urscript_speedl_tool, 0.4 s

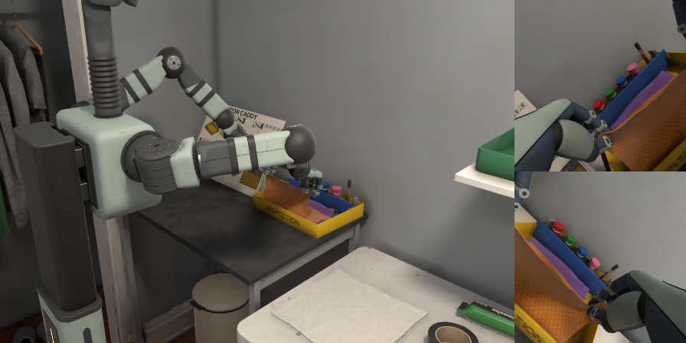R 159 627 1361, 3 99 17, 75 -13 65, 0, tips 13 37 103, 18 46 105, 3 45 104, -11 41 102. L 41 623 1503, 19 98 1, -75 15 -64, 0, tips 13 -36 103, 18 -46 105, 3 -46 104, -10 -42 102. Base. Camera 757, 0 38 93, 100 0 0

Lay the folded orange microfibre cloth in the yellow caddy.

speedl(in_tool([-0.003, 0.016, 0.016, 0.02, -0.01, 0.00]), a=5) # right
rq_move(254) # right
set_thumb([0.000, 0.000, 0.000]) # right
set_index([0.000, 0.000, 0.000]) # right
set_middle([0.000, 0.000, 0.000]) # right
set_ring([0.000, 0.000, 0.000]) # right
speedl(in_tool([-0.002, -0.019, 0.016, -0.03, 0.00, 0.00]), a=5) # left
rq_move(255) # left
set_thumb([0.000, 0.000, 0.000]) # left
set_index([0.000, 0.000, 0.000]) # left
set_middle([0.000, 0.000, 0.000]) # left
set_ring([0.000, 0.000, 0.000]) # left
set_base([0.000, 0.000, 0.000])
